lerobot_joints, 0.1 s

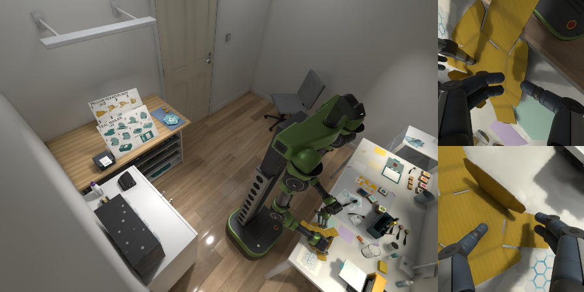R joints -21 -1 77 42 -73 35, 456 17 788, 46 29 -84, 75 -63 19, 79, tips 0 -49 145, 12 48 147, -12 48 147. L joints -11 -16 96 -9 -90 -41, 363 142 787, 27 -36 -89, -54 71 -45, 24, tips 0 23 131, 12 -18 130, -12 -18 131. Torso joints 743. Base. Camera 182 -910 2278, -44 48 -76, 65 75 10
{"right_j1.pos": -21.2, "right_j2.pos": -1.5, "right_j3.pos": 77.2, "right_j4.pos": 41.6, "right_j5.pos": -73.1, "right_j6.pos": 35.1, "right_grip.pos": 63, "right_thumb_x.pos": 0.0, "right_thumb_y.pos": -48.5, "right_thumb_z.pos": 145.4, "right_index_x.pos": 11.5, "right_index_y.pos": 47.5, "right_index_z.pos": 146.9, "right_middle_x.pos": -11.5, "right_middle_y.pos": 47.5, "right_middle_z.pos": 146.9, "left_j1.pos": -10.8, "left_j2.pos": -15.7, "left_j3.pos": 95.8, "left_j4.pos": -8.8, "left_j5.pos": -90.0, "left_j6.pos": -41.2, "left_grip.pos": 19, "left_thumb_x.pos": 0.0, "left_thumb_y.pos": 22.9, "left_thumb_z.pos": 131.2, "left_index_x.pos": 11.5, "left_index_y.pos": -17.8, "left_index_z.pos": 130.1, "left_middle_x.pos": -11.5, "left_middle_y.pos": -17.9, "left_middle_z.pos": 131.0, "t1.pos": 743.4, "forward.pos": 0.0, "left.pos": 0.0, "turn_left.pos": 0.0}

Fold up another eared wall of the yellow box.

{"right_j1.pos": -21.8, "right_j2.pos": -1.5, "right_j3.pos": 76.5, "right_j4.pos": 40.8, "right_j5.pos": -71.7, "right_j6.pos": 35.3, "right_grip.pos": 66, "right_thumb_x.pos": 0.0, "right_thumb_y.pos": -52.5, "right_thumb_z.pos": 145.4, "right_index_x.pos": 11.5, "right_index_y.pos": 48.5, "right_index_z.pos": 146.8, "right_middle_x.pos": -11.5, "right_middle_y.pos": 48.5, "right_middle_z.pos": 146.8, "left_j1.pos": -12.3, "left_j2.pos": -14.9, "left_j3.pos": 97.3, "left_j4.pos": -8.3, "left_j5.pos": -92.4, "left_j6.pos": -40.2, "left_grip.pos": 14, "left_thumb_x.pos": 0.0, "left_thumb_y.pos": 16.9, "left_thumb_z.pos": 128.2, "left_index_x.pos": 11.5, "left_index_y.pos": -17.9, "left_index_z.pos": 130.0, "left_middle_x.pos": -11.5, "left_middle_y.pos": -17.8, "left_middle_z.pos": 131.1, "t1.pos": 742.9, "forward.pos": 0.2, "left.pos": 0.0, "turn_left.pos": 0.0}
